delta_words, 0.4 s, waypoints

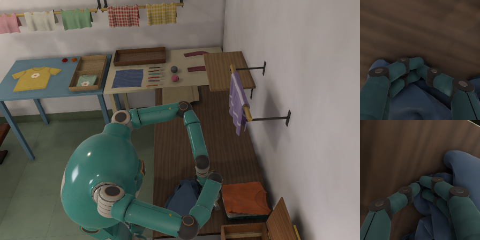R 76 1370 824, -14 99 -7, -90 -15 -41, 0, tips 0 -8 146, 12 8 148, -12 10 147. L 54 1375 959, -1 100 3, 29 3 -96, 0, tips 0 4 140, 12 -3 142, -12 -6 143. Base. Camera 2170, -3 67 74, 100 5 0

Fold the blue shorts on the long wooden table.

R left 1 down 3 near 1 tipaway 0 close 1t500521489i500482492m500484493 L down 4 away 2 tipaway 0t500490497i500506498m500509497 B500500500
